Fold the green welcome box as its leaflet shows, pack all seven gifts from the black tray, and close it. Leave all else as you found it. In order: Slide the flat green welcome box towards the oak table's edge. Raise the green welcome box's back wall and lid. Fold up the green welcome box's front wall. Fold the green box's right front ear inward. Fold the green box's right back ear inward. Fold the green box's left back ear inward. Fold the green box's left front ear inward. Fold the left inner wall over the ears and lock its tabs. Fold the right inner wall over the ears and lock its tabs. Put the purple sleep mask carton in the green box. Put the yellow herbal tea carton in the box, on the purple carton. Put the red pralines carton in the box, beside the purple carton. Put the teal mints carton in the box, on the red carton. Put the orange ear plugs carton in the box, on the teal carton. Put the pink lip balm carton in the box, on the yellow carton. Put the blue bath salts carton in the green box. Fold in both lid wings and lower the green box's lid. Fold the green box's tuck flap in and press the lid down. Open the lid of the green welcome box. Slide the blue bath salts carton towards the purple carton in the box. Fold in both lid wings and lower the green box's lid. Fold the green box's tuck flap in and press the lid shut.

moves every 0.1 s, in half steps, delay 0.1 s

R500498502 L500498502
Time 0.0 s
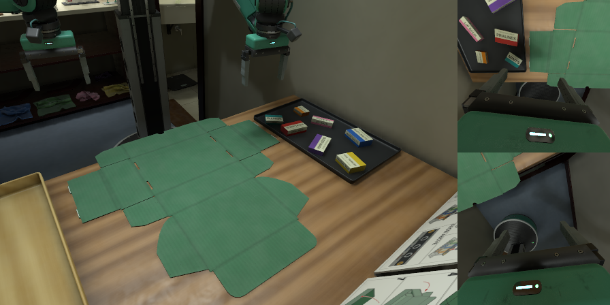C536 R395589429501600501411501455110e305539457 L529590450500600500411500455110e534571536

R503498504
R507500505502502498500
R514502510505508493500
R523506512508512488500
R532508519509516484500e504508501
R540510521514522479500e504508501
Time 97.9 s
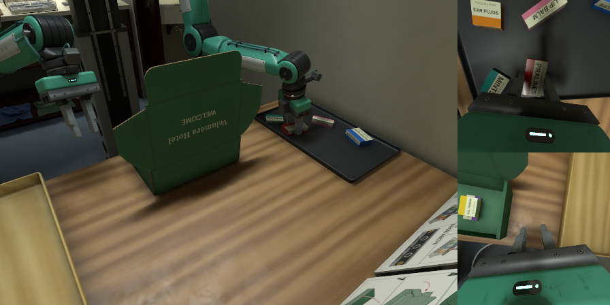C536 R425597385528588462442484420030e333579448 L559630450519598509541500409039e479579507

hold
hold
L500456500
L490414502498504498500
L442400503495526495500
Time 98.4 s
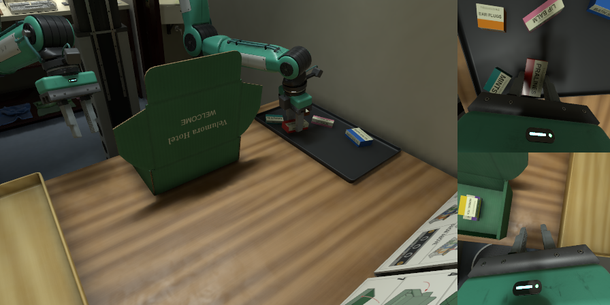C536 R426597385528588462442484420030e333579448 L559621450519598508540499408039e478579507

L387414503494552489500e433526567
L360426491494566489500e430524582
L357440475495574493500
L358464445499584496500
L361488418504590499500
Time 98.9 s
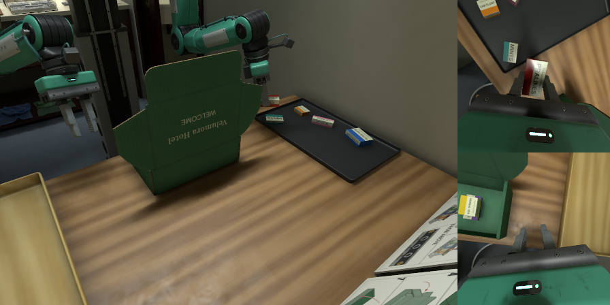C536 R425597385528588462442484420030e333580448 L525604445526596489481494402039e464583523

L365500405508592501500
L364502403509592502500
L369514408509578504500
L384530420509556504500
L425556449507532503500
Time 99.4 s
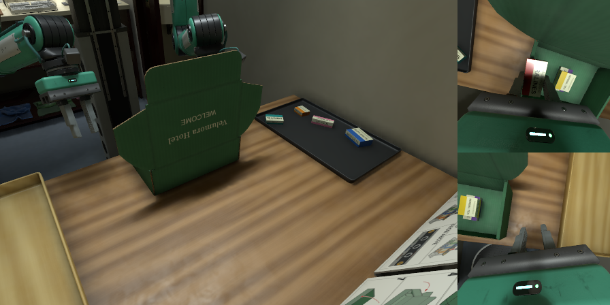C536 R425597385528588462442484420030e333580448 L492607421514598483422500437039e465582516

L470578481e500500502
L496590499
L501586504
L499568504
L498544502
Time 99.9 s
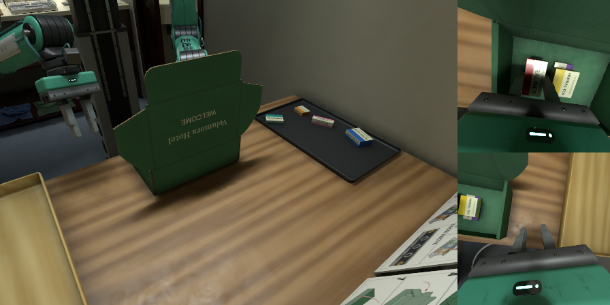C536 R425597385528588462442484420030e333580448 L489628418512598484419500441039e464583518

L498518500
L500504502
hold
L500500502
L500500502500500500510
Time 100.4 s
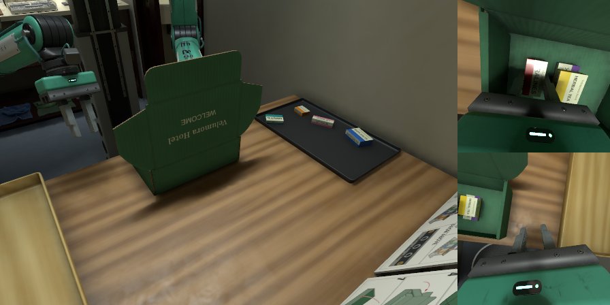C536 R425597385528588462442484420030e333580448 L489630418512598483419500441039e464583518

L500500502500500500508
hold
hold
L498490502
L498456502
L500418500
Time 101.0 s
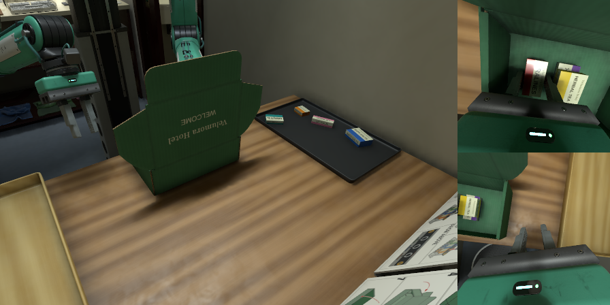C536 R425597385528588462442484420030e333580448 L489629418512598484419500441047e464583518

L500388500
L505386505500498500500
L542424539497482496500
L585466574497462492513
L607492596495452493500
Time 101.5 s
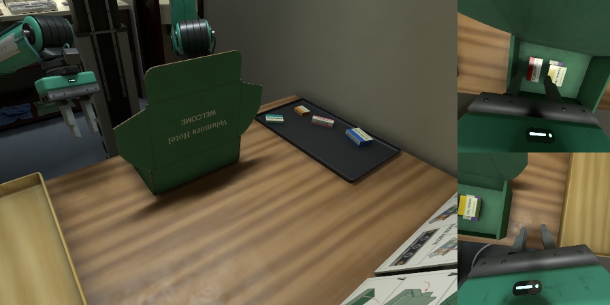C536 R425597385528588462442484420030e333580448 L494606423516597483425501434049e465583519

L612494599494450491500
L608496598494452491500
L609496596494452491500e511502551
L608502592496450489500e512500543
L606514590496450489500
